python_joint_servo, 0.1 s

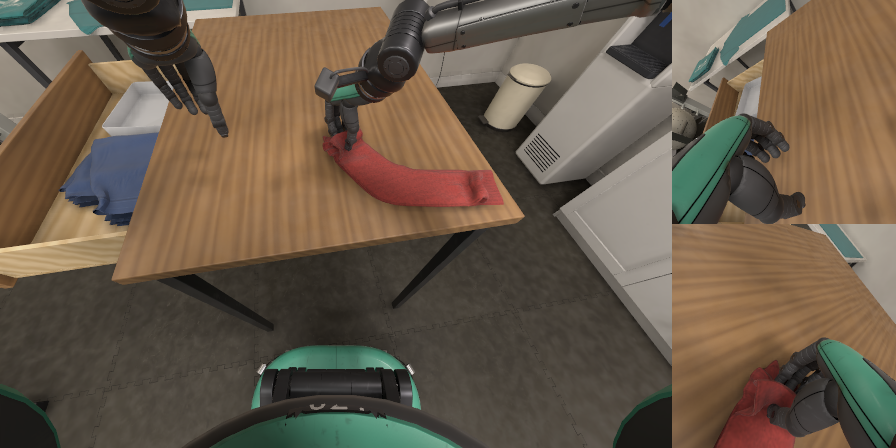R joints 129 27 -123 98 87 -37 40, 576 -13 857, -3 -2 -100, 82 57 -4, 21, tips 15 27 125, 21 64 126, 4 63 126, -13 63 122, -28 66 109. L joints 133 53 -106 124 72 -92 97, 503 185 962, 1 0 -100, -87 -50 -1, 52, tips 15 -13 124, 21 -80 125, 4 -80 125, -12 -81 122, -28 -83 109. Torso joints 162. Base. Head 0 46. Camera 176 0 1186, 51 0 -86, 0 -100 0
right.servo_j([2.249, 0.476, -2.154, 1.715, 1.525, -0.654, 0.707])
right.gripper.move(0.021)
right.move_thumb(0.015, 0.027, 0.125)
right.move_index(0.021, 0.064, 0.126)
right.move_middle(0.004, 0.063, 0.126)
right.move_ring(-0.013, 0.063, 0.122)
right.move_little(-0.028, 0.066, 0.109)
left.servo_j([2.328, 0.931, -1.853, 2.158, 1.259, -1.605, 1.701])
left.gripper.move(0.052)
left.move_thumb(0.015, -0.013, 0.124)
left.move_index(0.021, -0.080, 0.125)
left.move_middle(0.004, -0.080, 0.125)
left.move_ring(-0.012, -0.081, 0.122)
left.move_little(-0.028, -0.083, 0.109)
torso.move(0.162)
base.move(0.000, 0.000, 0.000)
head.move(0.001, 0.801)

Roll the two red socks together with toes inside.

right.servo_j([2.250, 0.484, -2.158, 1.725, 1.517, -0.652, 0.713])
right.gripper.move(0.011)
right.move_thumb(0.015, 0.033, 0.125)
right.move_index(0.021, 0.058, 0.126)
right.move_middle(0.004, 0.058, 0.125)
right.move_ring(-0.013, 0.057, 0.122)
right.move_little(-0.027, 0.061, 0.109)
left.servo_j([2.328, 0.930, -1.853, 2.156, 1.259, -1.604, 1.701])
head.move(0.001, 0.799)
